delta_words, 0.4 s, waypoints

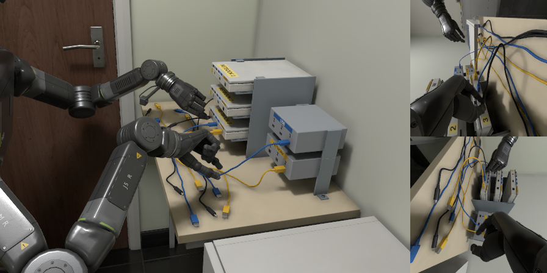R 47 468 742, 78 62 -10, 18 -7 98, 12, tips 15 27 125, 15 66 125, 6 43 74, -10 40 66, -21 39 59. L 20 490 1103, 78 60 14, -25 9 97, 0, tips 16 -35 124, 16 -55 125, 7 -45 62, -10 -43 56, -22 -42 51. Base. Camera 576, 2 46 89, 100 -4 0

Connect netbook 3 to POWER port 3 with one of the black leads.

R right 0 open 1t500500500i500500500m500500500r500500499l500500500 L right 4 down 1 away 2 tipaway 0t500486496i502515494m500500500r500500500l501500500 B500500500
